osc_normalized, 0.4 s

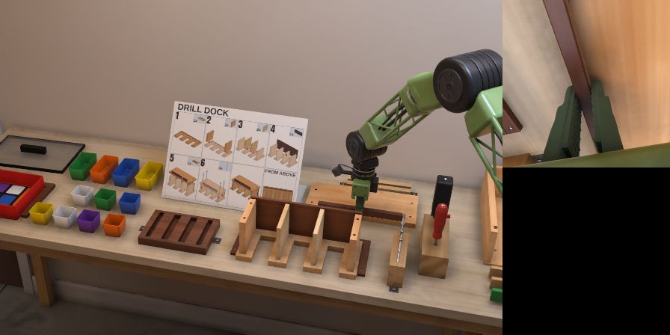R 941 -105 17, 0 0 -100, 64 -77 0, 13. Base. Camera -250 1138 1224, 69 -49 -53, -58 -82 1

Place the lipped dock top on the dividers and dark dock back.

[-0.001, 0.003, 0.275, 0.000, 0.000, 0.000, 0.99, 0.000, 0.000, 0.000]
